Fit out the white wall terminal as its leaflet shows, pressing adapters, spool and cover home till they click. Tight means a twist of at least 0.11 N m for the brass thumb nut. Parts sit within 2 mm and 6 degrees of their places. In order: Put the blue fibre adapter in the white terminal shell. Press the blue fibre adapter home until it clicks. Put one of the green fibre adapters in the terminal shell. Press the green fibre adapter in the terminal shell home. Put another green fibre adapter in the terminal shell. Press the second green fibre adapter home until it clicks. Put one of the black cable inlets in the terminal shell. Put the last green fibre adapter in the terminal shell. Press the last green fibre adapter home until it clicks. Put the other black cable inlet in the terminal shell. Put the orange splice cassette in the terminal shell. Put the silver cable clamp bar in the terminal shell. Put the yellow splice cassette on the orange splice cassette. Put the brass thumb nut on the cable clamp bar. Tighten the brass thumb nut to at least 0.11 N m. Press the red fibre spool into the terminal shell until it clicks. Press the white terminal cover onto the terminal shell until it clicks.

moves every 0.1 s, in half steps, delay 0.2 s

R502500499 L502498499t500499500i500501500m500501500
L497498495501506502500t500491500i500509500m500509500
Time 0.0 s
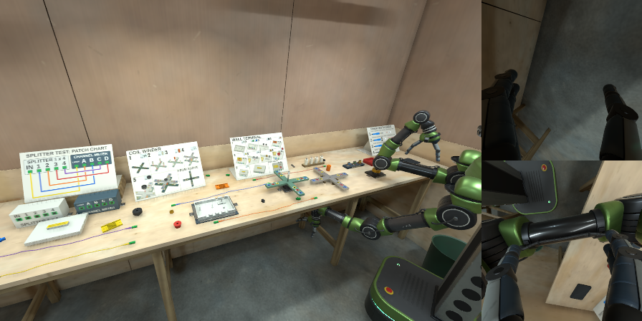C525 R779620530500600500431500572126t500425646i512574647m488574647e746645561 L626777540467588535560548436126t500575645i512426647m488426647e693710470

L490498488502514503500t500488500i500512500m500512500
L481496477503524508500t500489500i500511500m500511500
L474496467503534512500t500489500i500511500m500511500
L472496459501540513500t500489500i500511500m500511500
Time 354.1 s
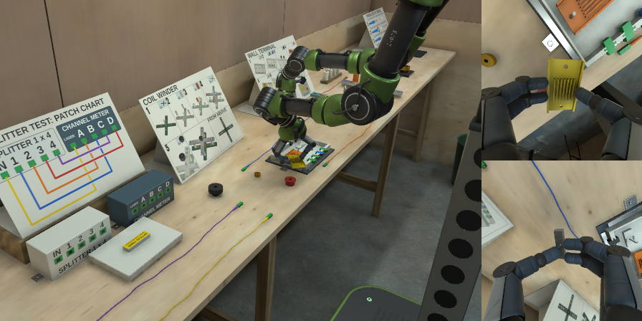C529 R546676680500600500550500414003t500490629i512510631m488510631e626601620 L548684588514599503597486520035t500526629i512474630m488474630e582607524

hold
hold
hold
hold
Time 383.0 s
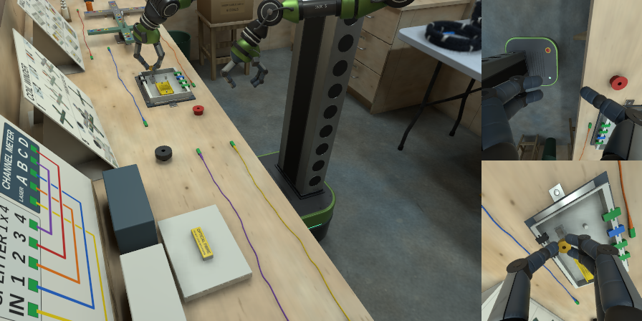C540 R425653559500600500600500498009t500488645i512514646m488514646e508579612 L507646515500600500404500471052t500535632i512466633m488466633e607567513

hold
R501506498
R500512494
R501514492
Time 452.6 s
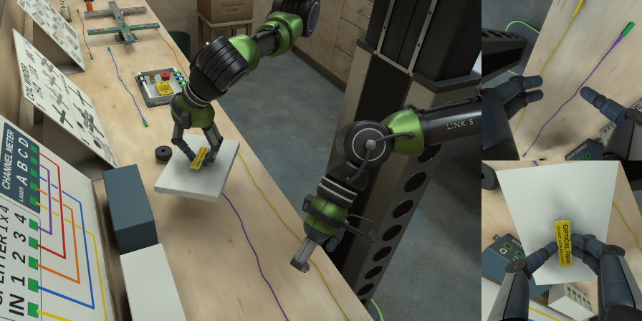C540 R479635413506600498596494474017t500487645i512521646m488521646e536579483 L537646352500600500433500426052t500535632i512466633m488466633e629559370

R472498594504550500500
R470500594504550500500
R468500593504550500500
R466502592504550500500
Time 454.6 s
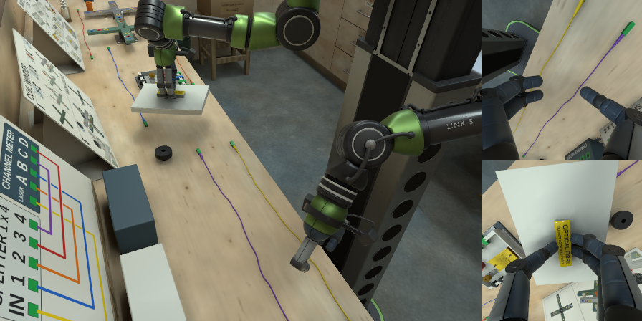C540 R453638490505600498487499401017t500487645i512521646m488521646e535580468 L537646352500600500433500426052t500535632i512466633m488466633e629559370

R474504600502550501500t500511496m500489497
R475504598501550503500
R475504598503548503500
R475506598503550503500
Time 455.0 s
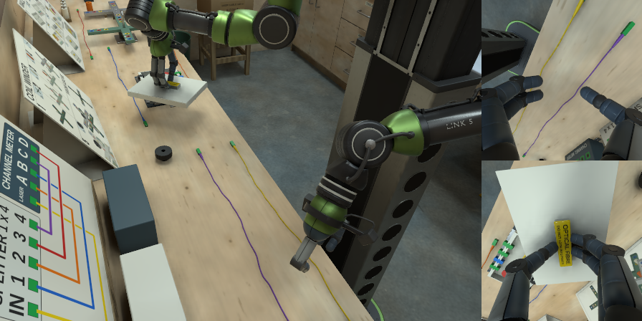C540 R448639508503600497456499410017t500486645i512520646m488520646e521580471 L537646352500600500433500426052t500535632i512466633m488466633e629559370

R476508600504550502500
R476510600502550501500
R477512599501550503500
R477516599501550503500
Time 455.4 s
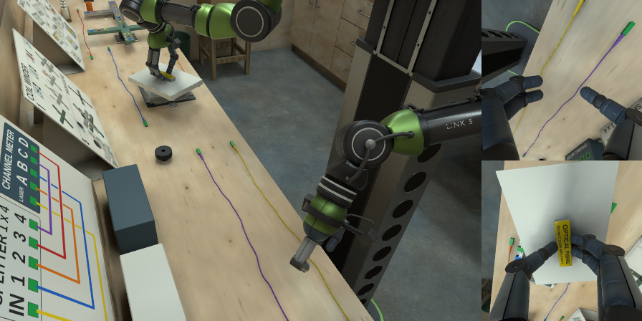C540 R444640523501600498435499424017t500486645i512520646m488520646e512578475 L537646352500600500433500426052t500535632i512466633m488466633e629559370

R477524597501550503500
R478530595501548503500
R482528579501540503500
R490520561501530503500
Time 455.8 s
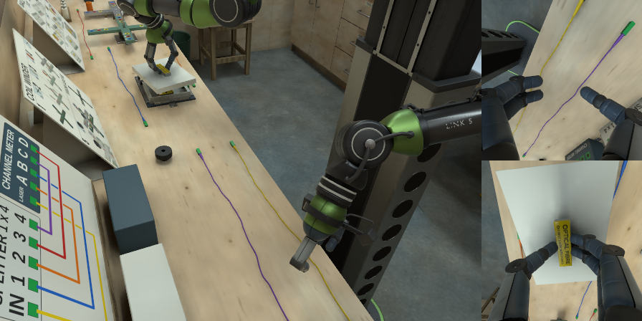C540 R439645541499600498414498449017t500486645i512520646m488520646e496572489 L537646352500600500433500426052t500535632i512466633m488466633e629559370

R496510535501518503500
hold
hold
hold
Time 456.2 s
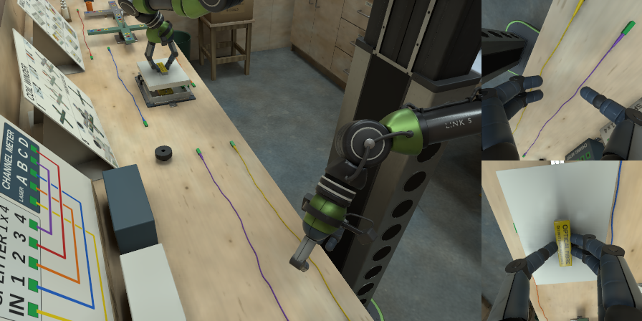C540 R437648549498600498408497461017t500486645i512520646m488520646e490568496 L537646353500600500433500426052t500535632i512466633m488466633e629559370

hold
hold
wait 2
R502498496
hold
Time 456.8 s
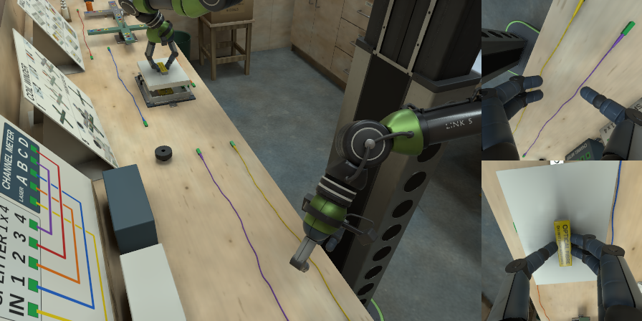C540 R437648549498600498408497461017t500486645i512520646m488520646e490568496 L537646352500600500433500426052t500535632i512466633m488466633e629559370

hold
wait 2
R503506497499500493500
R506512496499500487500
R506514496
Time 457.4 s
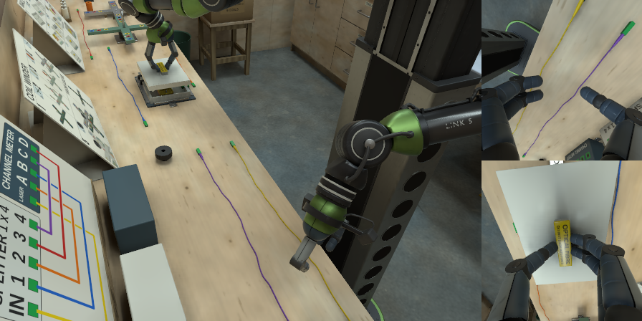C540 R437648549498600498408497461017t500486645i512520646m488520646e490568495 L537646352500600500433500426052t500535632i512466633m488466633e629559370

R503514497
R503512499
R502508501501500498500
R502504501
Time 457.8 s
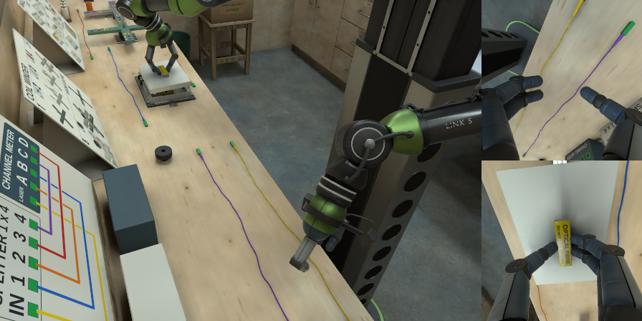C540 R438650548504600498408502461017t500486645i512520646m488520646e487566497 L537646353500600500433500426052t500535632i512466633m488466633e629559370

R501500503
R500498504
R500498506
R500500504502502501500
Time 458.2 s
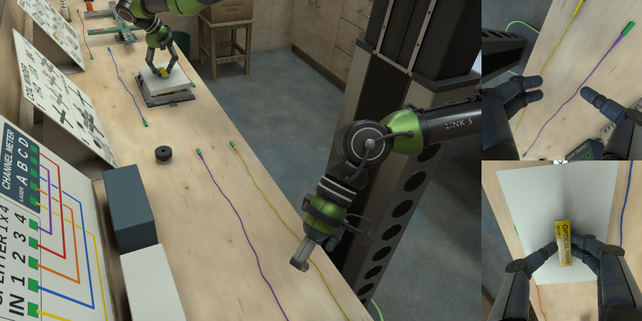C540 R438652549504600498408503461017t500486645i512520646m488520646e485565498 L537646352500600500433500426052t500535632i512466633m488466633e629559370

R500500500504500502500
R501500498506500502500
R502500496
R501500498
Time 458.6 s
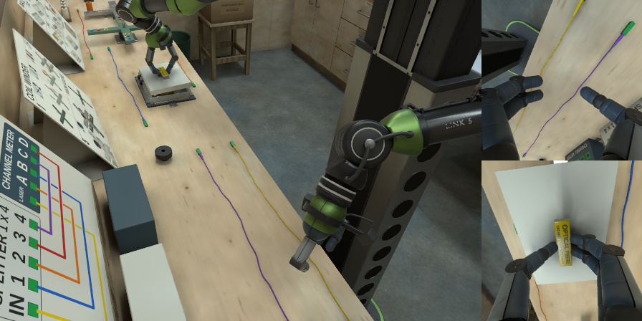C540 R438652550504600499408503462017t500486645i512520646m488520646e485564498 L537646353500600500433500426052t500535632i512466633m488466633e629559370

R499500497
R497498497
R495498496499500502500
R497498497498500504500
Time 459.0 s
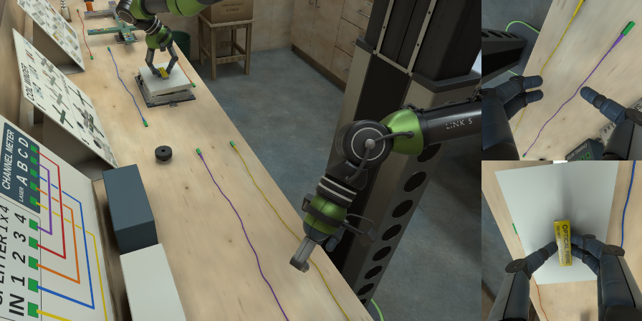C540 R437653549504600500408504461017t500486645i512520646m488520647e485565498 L537646352500600500433500426052t500535632i512466633m488466633e629559370

R501500498498500506500
R504500500498500506500
R507502499498500506500
R507502499498500506500
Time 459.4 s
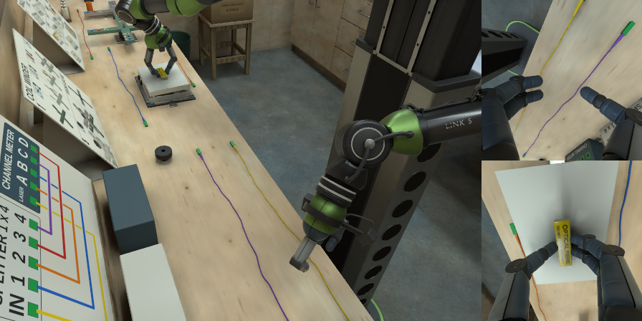C540 R436653549502600500408502461017t500486645i512520646m488520647e486565498 L537646352500600500433500426052t500535632i512466633m488466633e629559370

R507504499
hold
R505504498
Rt500510496m500488495
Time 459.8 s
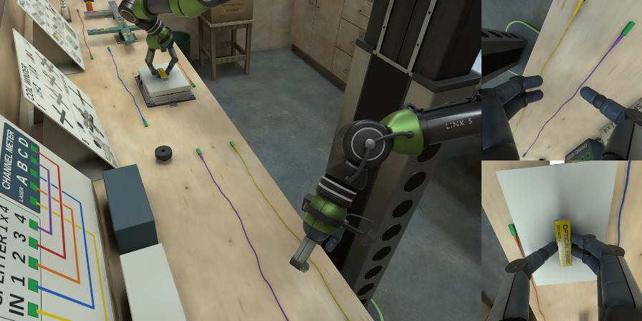C540 R437653549499600499408499461017t500486645i512521646m488521647e487566497 L537646352500600500433500426052t500535632i512466633m488466633e629559370

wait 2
R503498497
R503490497
R503484497
R503478499
R503482499
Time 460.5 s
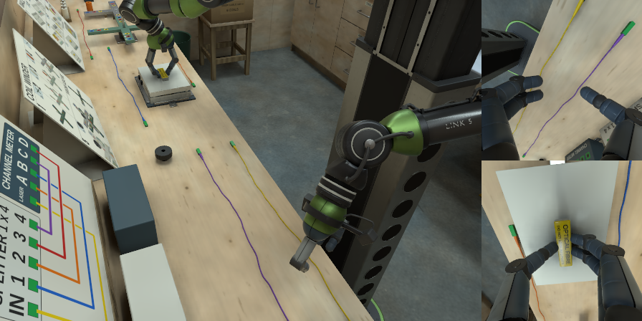C540 R437653549499600498408499461017t500487645i512521646m488520646e488566497 L537646352500600500433500426052t500535632i512466633m488466633e629559370

hold
hold
hold
hold
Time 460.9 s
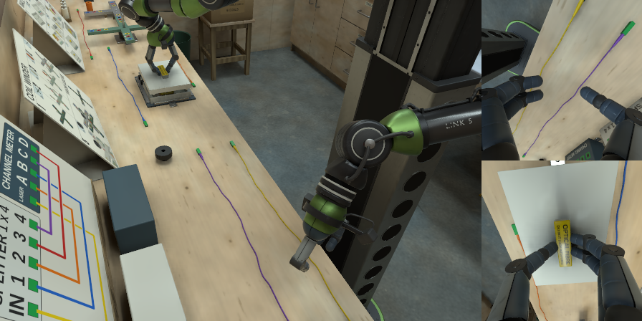C540 R438651549499600498408498461017t500486645i512520646m488520646e489567496 L537646352500600500433500426052t500535632i512466633m488466633e629559370

R503496499499500493500
R503494499496500488500
R503496497496500488500
R503502499
R503508499
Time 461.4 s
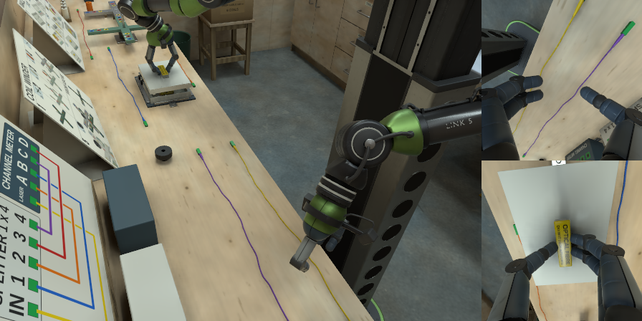C540 R438650549502600497408501461017t500486645i512520646m488520646e487566497 L537646352500600500433500426052t500535632i512466633m488466633e629559370

R503508499
R500504500m500489497
R499500502
R498498504
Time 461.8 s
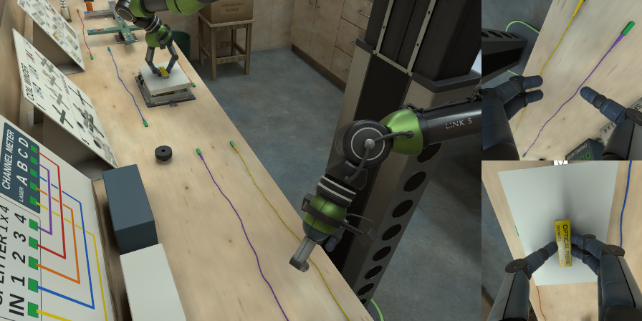C540 R438652549505600496408504461017t500486645i512520646m488520646e485564499 L537646353500600500433500426052t500535632i512466633m488466633e629559370

R500498506
R500500504502500501500
R502500501504500502500
R503502499
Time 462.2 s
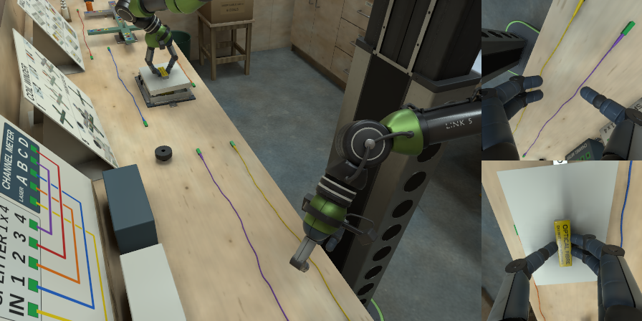C540 R437652549505600496408504461017t500486645i512520646m488520646e484563499 L537646352500600500433500426052t500535632i512466633m488466633e629559370

R502500496504500502500
hold
R499498497
R497498497
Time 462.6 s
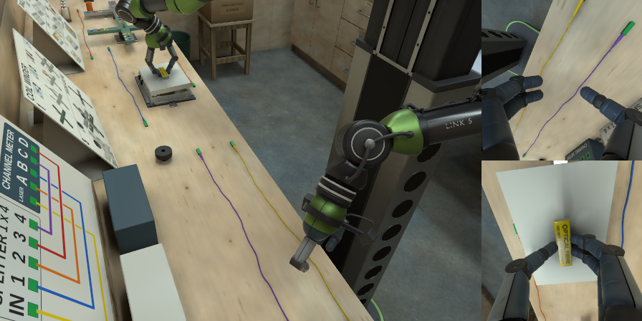C540 R437652550505600498408504461017t500486645i512520646m488520646e484564499 L537646352500600500433500426052t500535632i512466633m488466633e629559370

R495498496
R497500497501500503500
R501500498500500506500
R504502500497500507500
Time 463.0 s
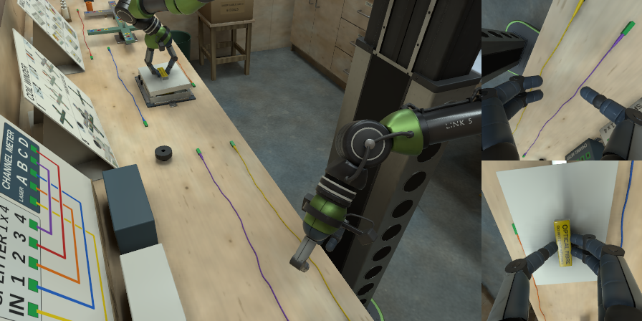C540 R437653549505600499408504461017t500486645i512520646m488520646e484564499 L537646352500600500433500426052t500535632i512466633m488466633e629559370

R506502500497500507500
R507502499
hold
R505502498
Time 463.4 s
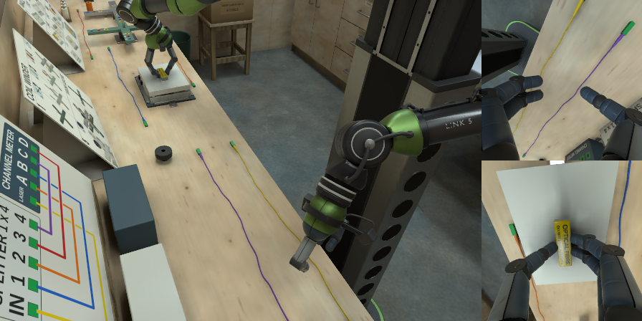C540 R437653549501600498408500461017t500486645i512520646m488520646e486565498 L537646352500600500433500426052t500535632i512466633m488466633e629559370

R503502497
hold
hold
hold
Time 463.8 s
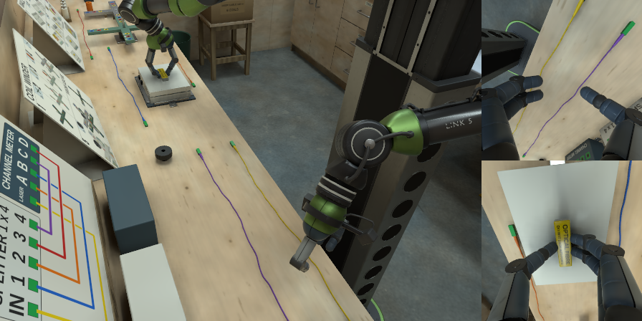C540 R437654549500600497408499461017t500486645i512520646m488520646e486565498 L537646352500600500433500426052t500535632i512466633m488466633e629559370

R503502499
R503506499
R503510499
R503512499
R503516499
R503518499
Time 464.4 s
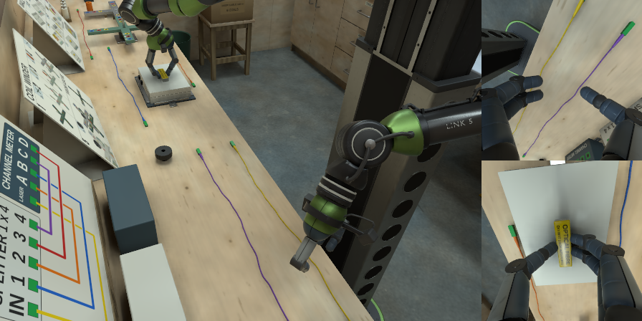C540 R437654549500600498408499461017t500486645i512520646m488520646e486565498 L537646352500600500433500426052t500535632i512466633m488466633e629559370

R503522499
R503524499t500513495i500491497m500490497
R503524497
hold
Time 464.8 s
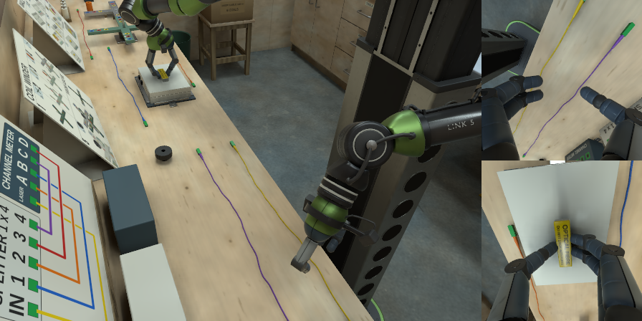C540 R437654549500600498408499461017t500486645i512520646m488520646e485564499 L538646352500600500433500426052t500535632i512466633m488466633e629559370

hold
R503510497t500506498i500495499m500495499
R503500497t500499500i500500501m500499500
R503498499t500498500i500501500m500501500
Rt500497500i500503500m500503500
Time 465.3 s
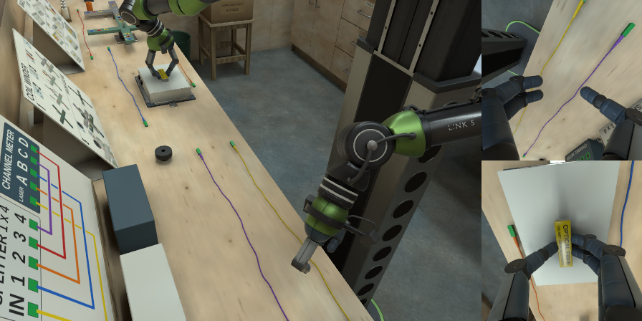C540 R437654549500600498408499461017t500487644i512521646m488521646e486565498 L538646352500600500433500426052t500535632i512466633m488466633e629559370

Rt500496500i500504500m500504500
R503498497t500490500i500506500m500506500
Rt500488501i500506500m500507501
Ri500503500
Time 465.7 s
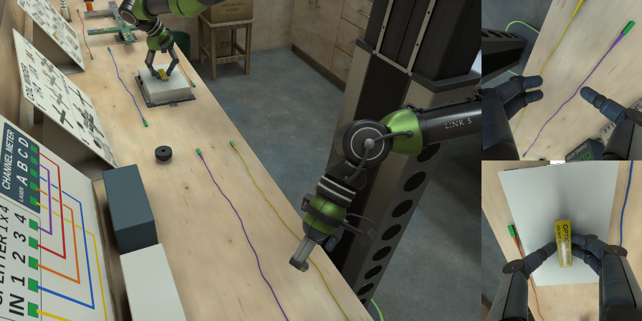C540 R437654549500600497408499461022t500484644i512523646m488523645e486565498 L537646353500600500433500426052t500535632i512466633m488466633e629559370

Rt500496501i500499500m500502501
Rt500500501i500500501
Rt500506499i500496500m500496500
Rt500512497i500492498m500492498
Rt500514496i500490498m500489498
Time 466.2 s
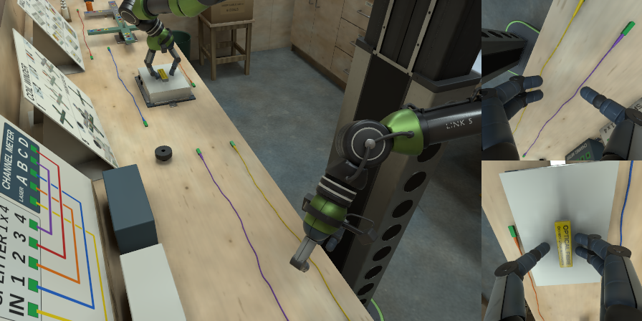C540 R437654549500600497408499461037t500473645i512527646m488528646e486565498 L537646352500600500433500426052t500535632i512466633m488466633e629559370

Rt500495501i500501500m500500501
R502490501i500504502
R503480499t500490503
R503464499t500496501i500502501
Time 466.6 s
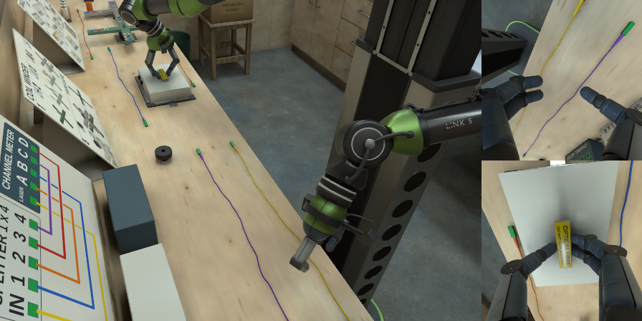C540 R437654549500600497408499461021t500483643i512522645m488522645e486565498 L537646352500600500433500426052t500535632i512466633m488466633e629559370

R503446499
R501426498
R503414499
R503432499
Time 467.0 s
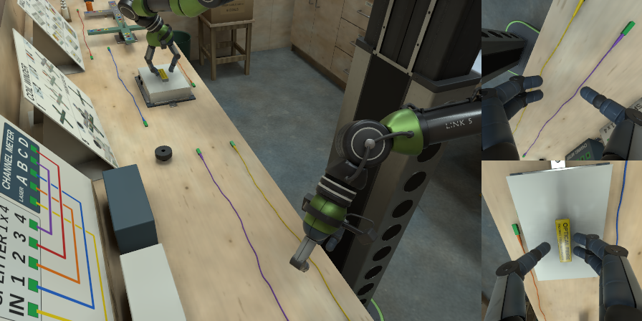C540 R437650549500600497408499461034t500474646i512525647m488525647e488567497 L537646352500600500433500426052t500535632i512466633m488466633e629559370

hold
hold
R501496498
hold
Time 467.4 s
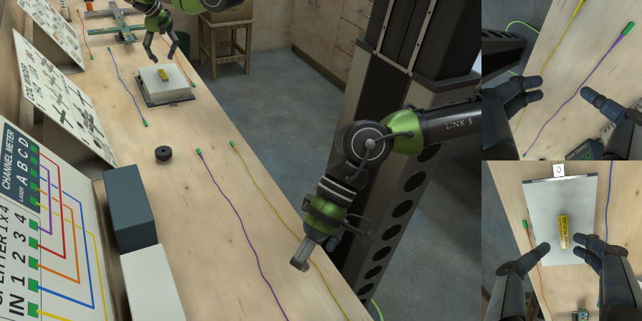C540 R438638549500600498408499461034t500474646i512526647m488525647e491569495 L537646352500600500433500426052t500535632i512466633m488466633e629559370

hold
hold
hold
hold
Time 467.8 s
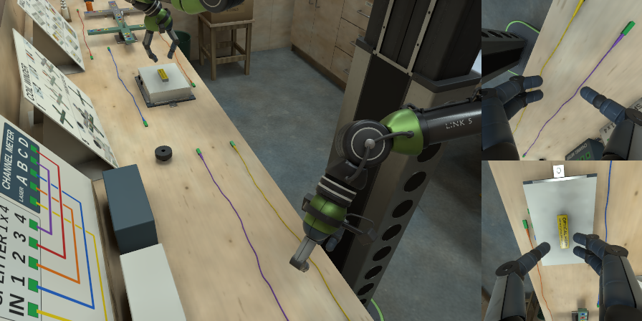C540 R437638549500600497408499461034t500474646i512526647m488525647e491568495 L537646352500600500433500426052t500535632i512466633m488466633e629559370

hold
hold
hold
hold
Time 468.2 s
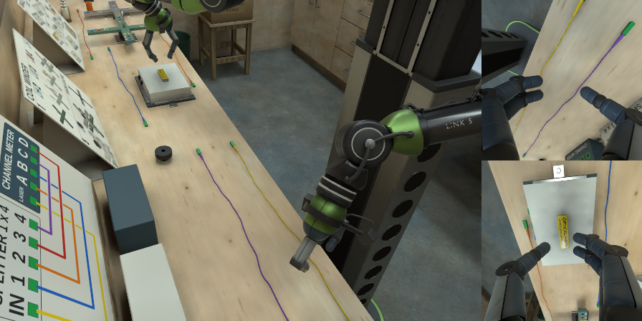C540 R437638549500600497408499461034t500474646i512526647m488525647e491568495 L537646352500600500433500426052t500535632i512466633m488466633e629559370

hold
hold
hold
hold
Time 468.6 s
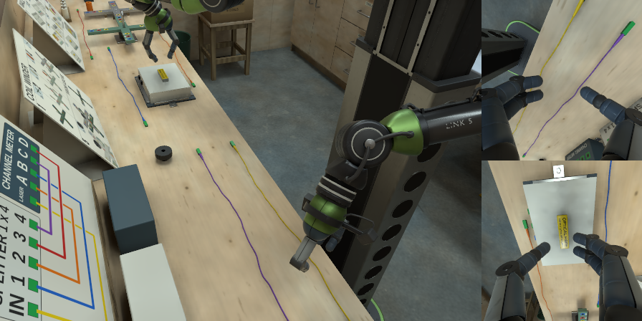C540 R437638549500600497408499461034t500474646i512526647m488525647e491568495 L537646352500600500433500426052t500535632i512466633m488466633e629559370

done
